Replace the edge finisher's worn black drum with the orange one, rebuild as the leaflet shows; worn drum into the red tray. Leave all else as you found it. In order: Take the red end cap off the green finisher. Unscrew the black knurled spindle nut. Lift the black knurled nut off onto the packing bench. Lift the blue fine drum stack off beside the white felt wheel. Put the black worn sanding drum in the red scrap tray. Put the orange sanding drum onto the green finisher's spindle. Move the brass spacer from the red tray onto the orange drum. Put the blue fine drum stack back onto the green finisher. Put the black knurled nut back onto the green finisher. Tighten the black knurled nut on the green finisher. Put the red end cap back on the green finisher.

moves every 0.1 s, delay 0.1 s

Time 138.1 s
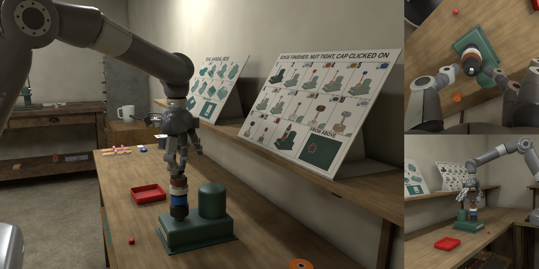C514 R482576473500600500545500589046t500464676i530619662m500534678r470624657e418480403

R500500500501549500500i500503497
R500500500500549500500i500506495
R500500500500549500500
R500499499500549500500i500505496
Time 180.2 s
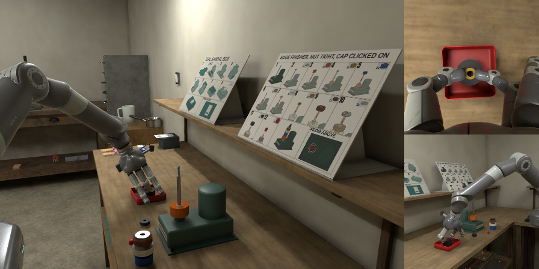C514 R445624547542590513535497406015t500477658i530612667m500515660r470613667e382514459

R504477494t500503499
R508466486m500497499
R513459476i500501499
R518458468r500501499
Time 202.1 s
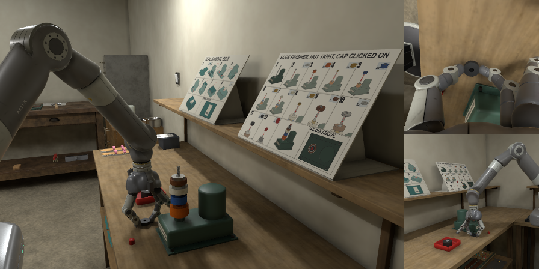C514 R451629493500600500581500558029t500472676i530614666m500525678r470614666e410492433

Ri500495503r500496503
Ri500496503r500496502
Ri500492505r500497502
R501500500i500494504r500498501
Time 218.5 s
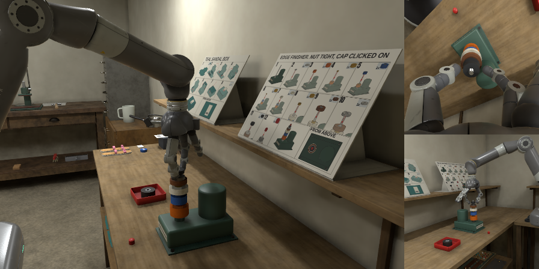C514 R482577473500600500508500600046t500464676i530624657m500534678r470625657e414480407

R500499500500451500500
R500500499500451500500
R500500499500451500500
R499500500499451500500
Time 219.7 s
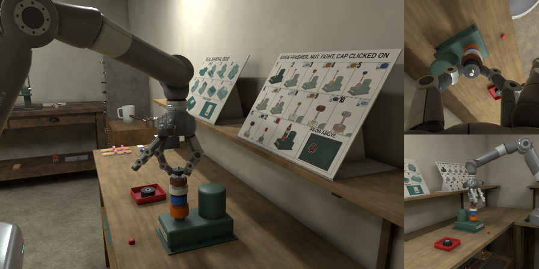C514 R482577472500600500401500516030t500472675i530619662m500526677r470617664e418480402

R500499500500532500500i500492506r500493505
R501499500500545500500i500492506r500494504
R501499500500549500500i500492505r500495504
R501500500500549500500i500492505r500494504
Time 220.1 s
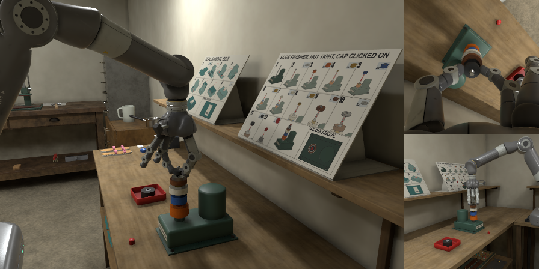C514 R482577472500600500428500569029t500473675i530609669m500526678r470609669e417480404

R501500500500549500500i500493504
R501499500500549499500i500493504r500498501
R501499500500549499500
R502500500500550500500i500495502r500499500
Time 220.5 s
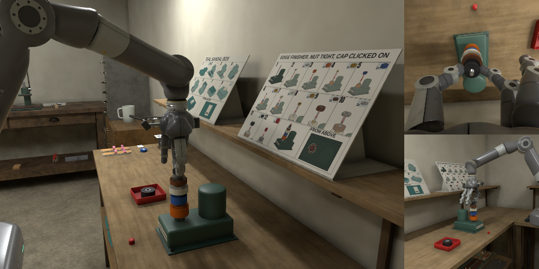C514 R482577472500600500495500600029t500473675i530601674m500525678r470605672e415480406

R502500500500550500500t500510497r500497501e494501508
R502499499500549500500i500497501r500496502
R502499499500549499500i500497501r500495503
R502500499500549499500r500495502
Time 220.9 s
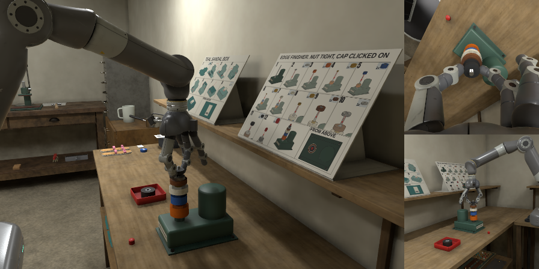C514 R482577473500600500566500575029t500472676i530597675m500525678r470601674e413480409

R502500499500549500500
R502500498500549500500
R502500498500550500500r500497501
R501500498500550499500
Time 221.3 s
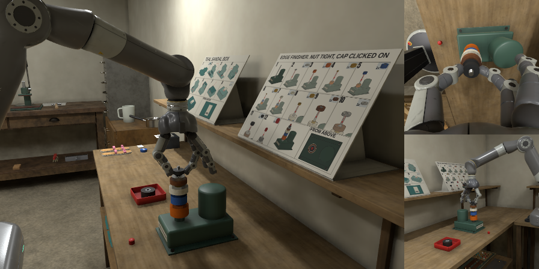C514 R482577473500600500600500509029t500472676i530595676m500525678r470596675e411480411

R501500498500549499500
R501500498500549500500
R501500498500549500500
R501500498500550500500
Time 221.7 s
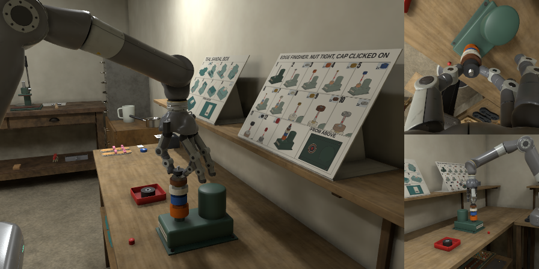C514 R482577473500600500578500437029t500472676i530595676m500524678r470595676e409480413

R500500498500549500500
R500500498500549500500
R500500498499549500500
R500500499499550500500
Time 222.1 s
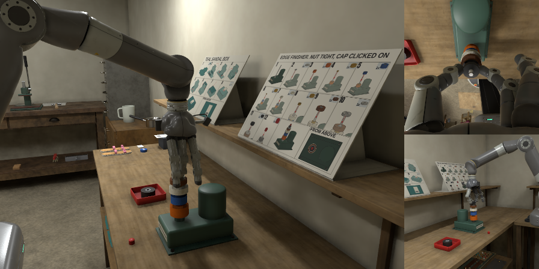C514 R482577472500600500513500401029t500472676i530595676m500524678r470595676e406481415

R500500499500550499500
R500500499500549499500t500506499m500492498e491502509
R500500499500549500500t500499500m500499500
R500500500500538500500t500498500m500501500
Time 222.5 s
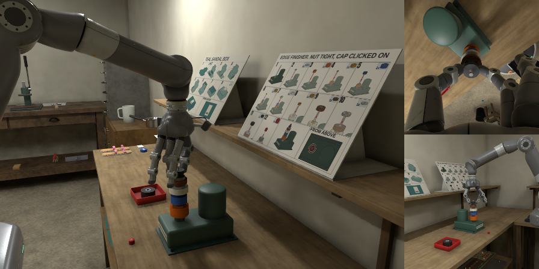C514 R482577472500600500441500419031t500471676i530595676m500525678r470595676e403482419

R500500499500518500500t500497500m500502500
Rt500496500m500503500
Rt500494500i500508496m500507500r500509496
Ri500519490r500519490
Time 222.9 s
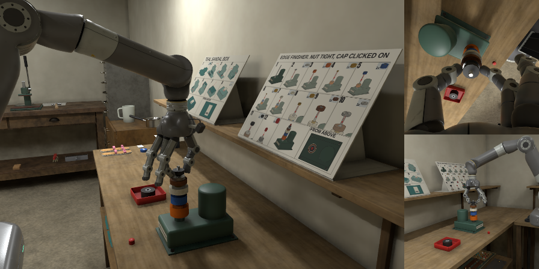C514 R482577472500600500429500430039t500467676i530597675m500529678r470596675e402482420

R500500501500494500500t500497500i500520488m500505500r500520488
R500500500500476500500i500517488r500516489
R501500499500459500500i500512491r500512491
R501499499500452500500i500508494r500509493
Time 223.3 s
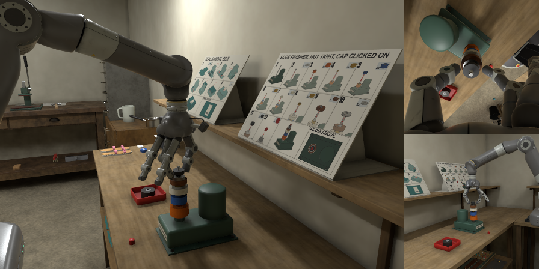C514 R482578472500600500457500410047t500464676i530620661m500534678r470619662e404481418

R500499500500451500500i500504496
R500500500500451500500r500502498
R500500500500451500500i500502498
R500500500500451501500
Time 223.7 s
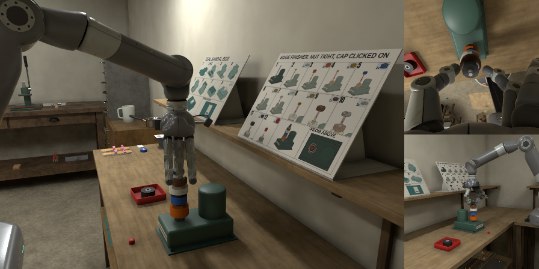C514 R482577472500600500531500405047t500464676i530620661m500534678r470623659e407481415

R500500500500451501500r500503497
R500500500500451500500
R500499500500451500500
R500499500500451500500
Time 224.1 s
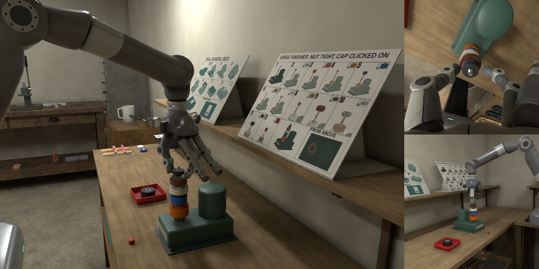C514 R482577472500600500588500453047t500464676i530623659m500534678r470622659e409480412

R500500501500451500500
R500501500500451500500
R500500500500451500500
R500500500500451500500
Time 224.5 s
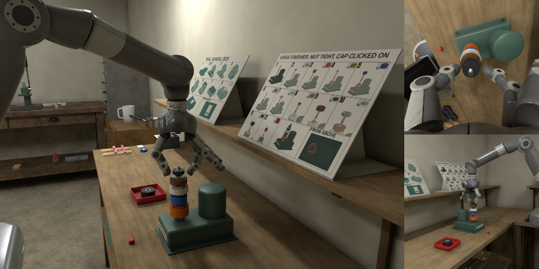C514 R482577472501600500596500527047t500464676i530623659m500534678r470622659e411480410

R500500500500451501500
R500500500500451501500
R500500500500451500500
R499500500500452500500
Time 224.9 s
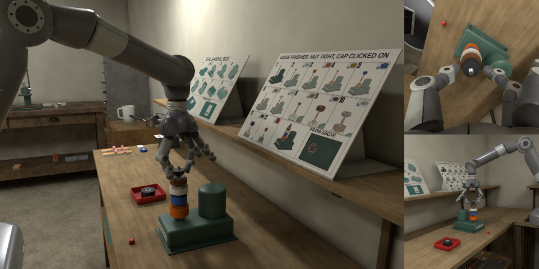C514 R482577473500600500551500586047t500464676i530623659m500534678r470622659e414480407

R500500500500452500500
R500500500500451500500
R500500500500451500500
R500499500500451500500
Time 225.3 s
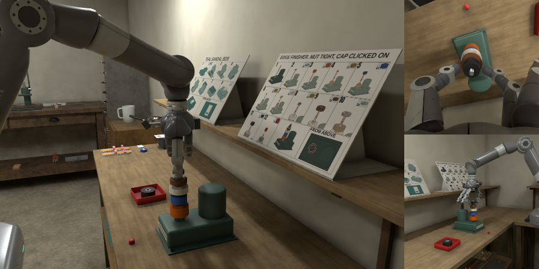C514 R482577473500600500477500597047t500464676i530623659m500534678r470622659e416480405

R500500499500451500500
R500500499500452500500e502500498
R500500500499451500500t500505500i500502498m500494500r500502498
R499500501500451500500t500512500m500487500
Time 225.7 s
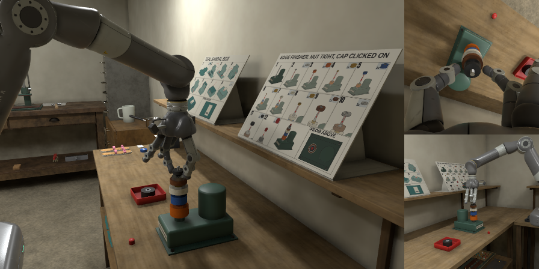C514 R482577472500600500416500555045t500465676i530623659m500533678r470622659e417480404

R500500499500456500500t500512500
R500500499500474500500t500503499i500502498m500496499
R500500500500492500500t500504498i500499500m500491496r500500499
Rt500509496i500496503m500484493r500497503
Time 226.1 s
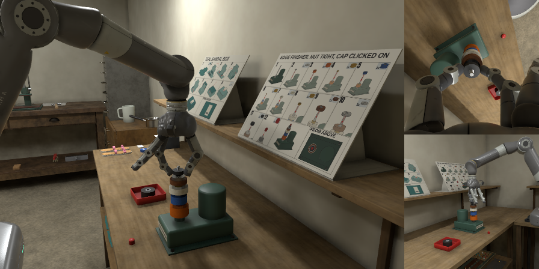C514 R482578472500600500401500515031t500471676i530621661m500526678r470620661e418480402

Rt500510497i500493505m500483494r500494505
R501499500500505500500t500511497i500494504m500482494r500493505
R501499500500524500500i500497502r500493505
R500499500500542500500i500499500r500494504
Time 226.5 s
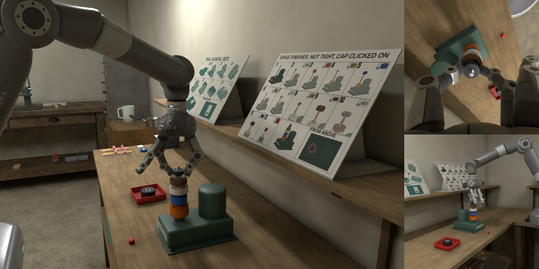C514 R482578472500600500405500531029t500473675i530607671m500525678r470612667e418480403

R500499500500548500500r500493504
R501499500500549500500
R501499500500550499500i500504497r500493504
R501499500500550499500r500493504
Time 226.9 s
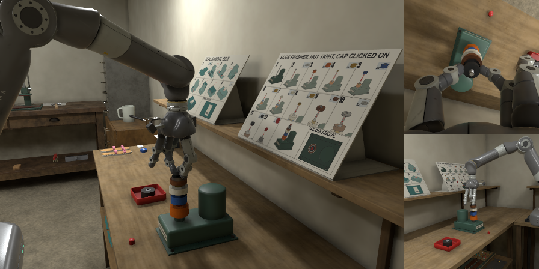C514 R482578473500600500452500588029t500473676i530603674m500525678r470605672e416480405

R501499500500549500500
R502499500500549500500
R502499499500549500500r500497501
R501499499500549500500
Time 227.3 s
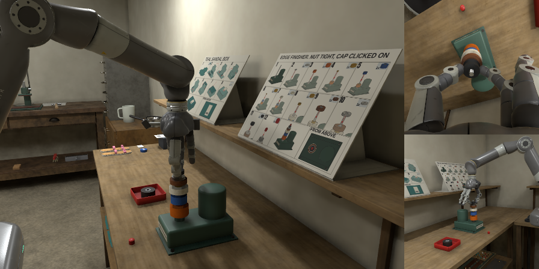C514 R482578473500600500526500597029t500472676i530602674m500525678r470599675e414480407

R502499499500549499500
R502499499500549499500r500497501
R501499499500549500500
R502499498500549500500
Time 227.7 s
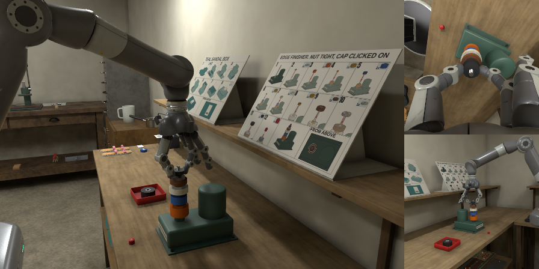C514 R482578473500600500585500552029t500472676i530602674m500525678r470595676e412480409

R501499498500549499500
R501499498500550499500
R501499498500550500500e493501507
R501499498500549500500
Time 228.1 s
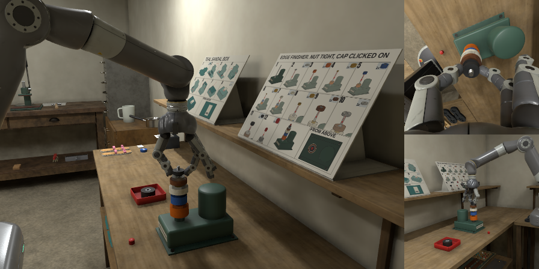C514 R482578473500600500598500478029t500472676i530602674m500524678r470595676e410480412

R501499498500549500500
R500499498500549500500
R500499498500549499500
R500499498500550499500
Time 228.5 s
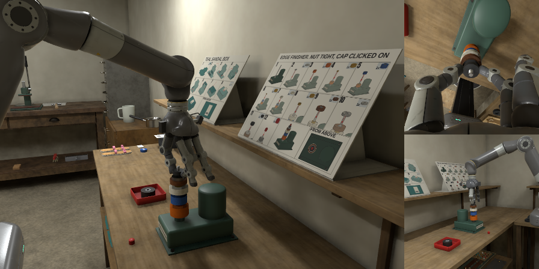C514 R482578472500600500556500417029t500471676i530602674m500524678r470595676e408481414

R500499498500550500500
R500499499500549500500t500512496i500506496m500484495
R500499499500549500500
R500499499500549500500t500508497i500504497m500489496
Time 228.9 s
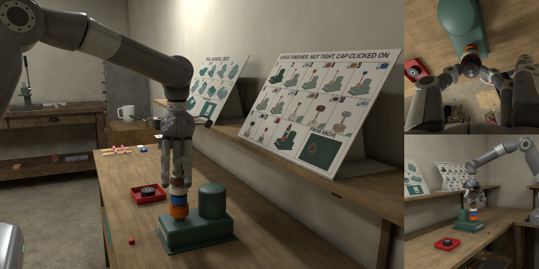C514 R482578472500600500483500401029t500472676i530602674m500524678r470595676e405481417

R500500499499549500500t500502499i500501500m500497499
R500499499499545500500t500499500i500500501m500501500
R500499500500526500500t500498500m500502500
Rt500497500m500503499
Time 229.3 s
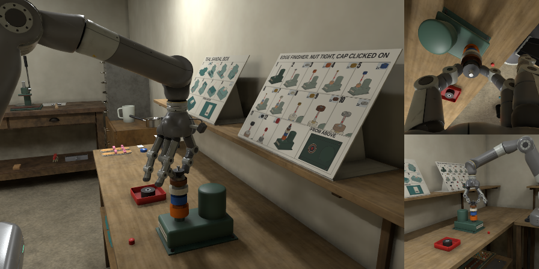C514 R482578472500600500429500429033t500470676i530602674m500527678r470595676e403482420

Rt500495500i500502499m500504499r500502499
R499500500500500500500t500493500i500513491m500507500r500515492
Rt500496500i500511493r500517491
R500500500i500515489r500516490
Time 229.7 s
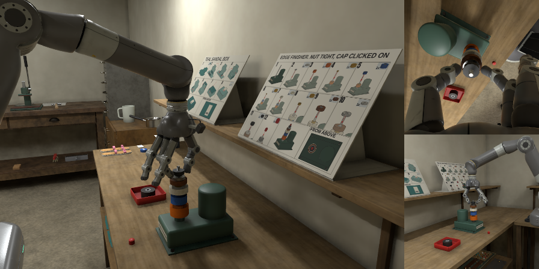C514 R482578472500600500429500430045t500464676i530610669m500533678r470607670e403482419

R500500500500495500500r500515489
R500500500500476500500r500513490
R501500499500458500500i500505496
R501500499500452500500i500505496
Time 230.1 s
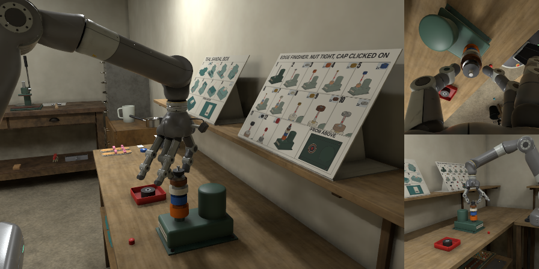C514 R482578472500600500457500410047t500464676i530617664m500534678r470623659e404481418

R500500500500451500500i500505496
R500500501500451500500i500505495r500501499
R500500500500451500500i500505496
R500500500500451500500i500505496
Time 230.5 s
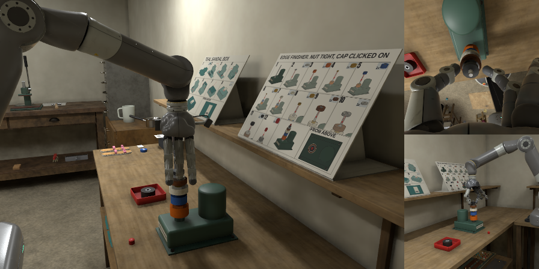C514 R482578472500600500531500405047t500464676i530620661m500534678r470624657e407481415

R500499500500451500500
R500499500500451501500i500503497
R501500500500451501500i500501499
R501500500500451500500
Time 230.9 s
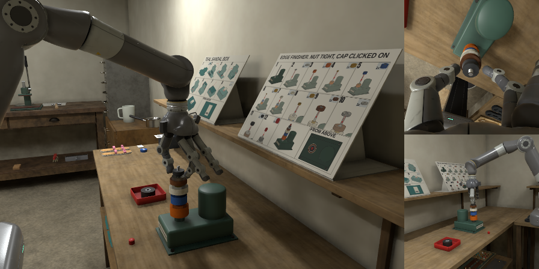C514 R482578472500600500588500453047t500464676i530625657m500534678r470624657e410480412

R500500500500451500500
R499500500500451500500
R500500500500451500500
R500500500500452501500
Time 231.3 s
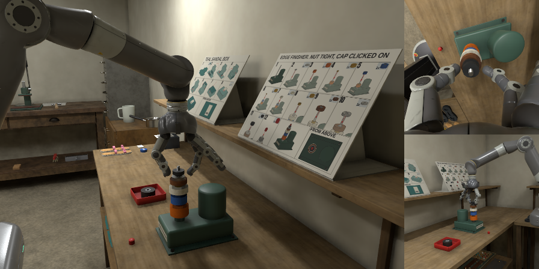C514 R482578472501600500596500527047t500464676i530625657m500534678r470624657e412480409

R500500500500452501500
R500500500500451500500
R500500500500451500500
R499500500500451500500
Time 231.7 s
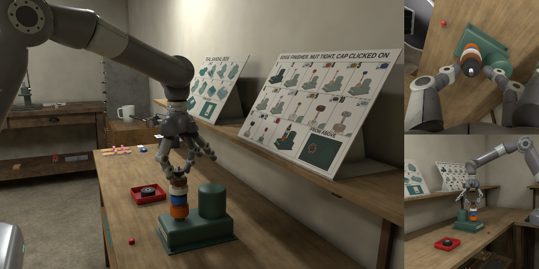C514 R482578473500600500551500586047t500464676i530625657m500534678r470624657e414480407

R500500500500451500500e502500498
R500500499500451500500
R499500500500451500500
R500500500500452500500
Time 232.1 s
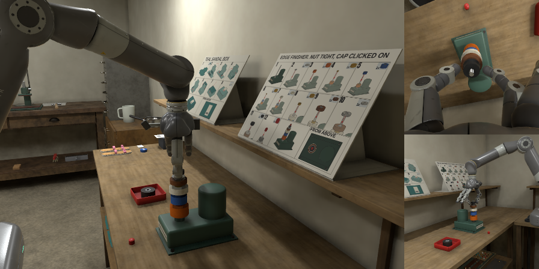C514 R482578473500600500477500597047t500464676i530625657m500534678r470624657e415480406

R500499500500451500500
R500499499499451500500
R500500499499451500500t500505500m500495500
R501500500500451500500t500512500m500488500
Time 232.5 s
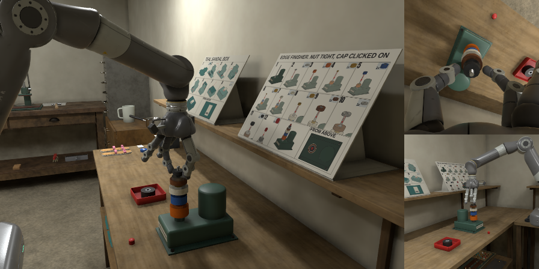C514 R482578472500600500416501554045t500465676i530625657m500533678r470624657e417480403

R500500500500456500500t500512500m500488500
R500500499500475500500t500503499i500499501m500496499
R500500500500493500500t500506497i500495504m500488495r500495504
Rt500513495i500493506m500477491r500493506
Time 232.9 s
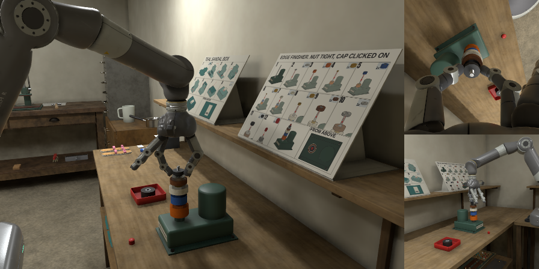C514 R482578472500600500401500516031t500472676i530624658m500526678r470623658e418480402

R500500500t500517494i500493506m500473489r500492506
R500499500500505500500i500492506r500492506
R500499500500523500500t500519493i500492506m500473489r500492506
R500500500500540500500i500492506r500492505
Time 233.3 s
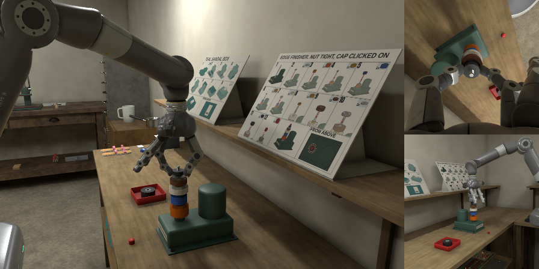C514 R482578472500600500405500531029t500473675i530614666m500525677r470613666e418480403

R501499500500547500500t500518494i500492505r500492505
R501499500500548500500i500492505r500492505
R501499500500548500500i500493504m500472489r500492505
R501499500500549499500i500493504r500492504
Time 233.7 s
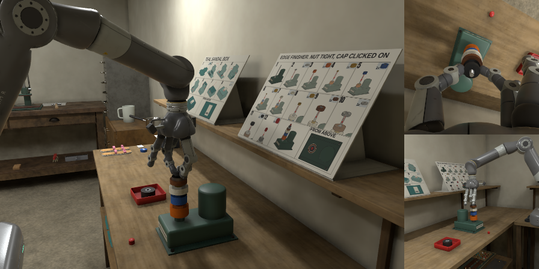C514 R482578472500600500450500587029t500473675i530605672m500525677r470604672e416480405

R501500500500549499500i500494503r500492504
R501499500500548500500
R502499500500548500500i500497501r500496502
R502500500500548499500i500496501
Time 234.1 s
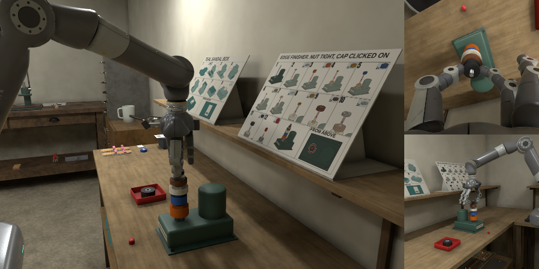C514 R482578473500600499523501597029t500473675i530598675m500525677r470596676e415480407

R502500499500548499500
R502499499500548500500
R502499499500548500500
R502500499500548499500e493500507
